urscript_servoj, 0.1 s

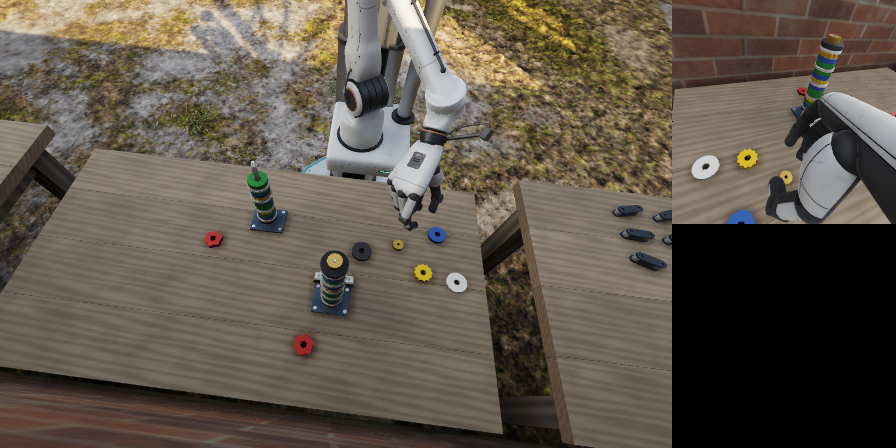R joints -37 -21 139 -65 50 108, 476 184 147, 29 31 -91, 75 -66 1, 33, tips 22 28 161, 22 104 162, 9 62 105, -14 57 94, -31 55 85. Torso joints 357. Base. Camera 922 -24 853, -49 -2 -87, -11 99 4
servoj([-0.6539, -0.3692, 2.4299, -1.1297, 0.8647, 1.8781])
rq_move(193)
set_thumb([0.022, 0.028, 0.161])
set_index([0.022, 0.104, 0.162])
set_middle([0.009, 0.062, 0.105])
set_ring([-0.014, 0.057, 0.094])
set_little([-0.031, 0.055, 0.085])
set_torso([0.357])
set_base([0.000, 0.000, 0.0000])

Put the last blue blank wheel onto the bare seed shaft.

servoj([-0.7590, -0.2749, 2.4538, -1.2214, 0.8660, 2.0887])
rq_move(192)
set_middle([0.009, 0.061, 0.105])
set_little([-0.030, 0.055, 0.084])
